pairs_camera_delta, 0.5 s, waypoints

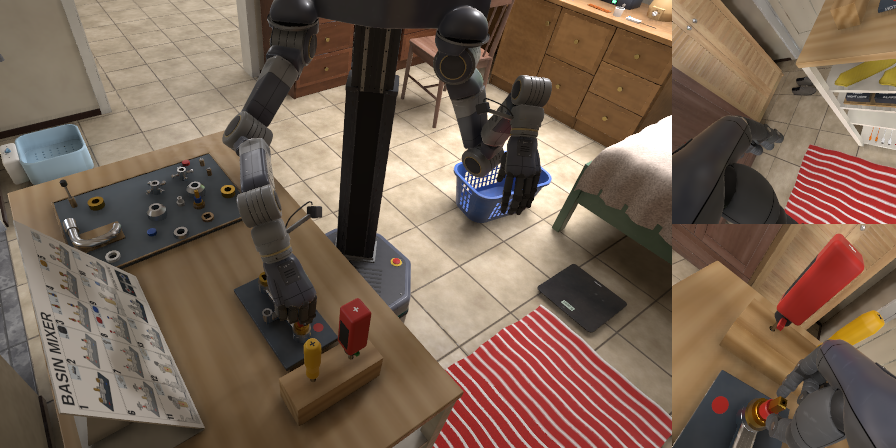R -70 180 895, -2 74 67, 54 57 -61, 9, tips 15 30 124, 15 64 126, 7 44 71, -10 41 64, -22 40 58. L 402 -75 1075, -4 72 69, 13 -68 72, 96, tips 15 12 123, 21 -106 124, 4 -106 125, -13 -107 122, -28 -104 102. Base. Camera 1693, 4 -72 -70

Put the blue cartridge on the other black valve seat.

R: position x=-4 y=-28 z=-17 grip=-1 thumb thumb_x=+0 thumb_y=+0 thumb_z=+0 index index_x=+0 index_y=+0 index_z=+0 middle middle_x=+0 middle_y=+0 middle_z=+3 ring ring_x=+0 ring_y=+0 ring_z=+1 little little_x=+1 little_y=+0 little_z=+2 | L: rotation rx=+0.0 ry=+0.1 rz=-0.1
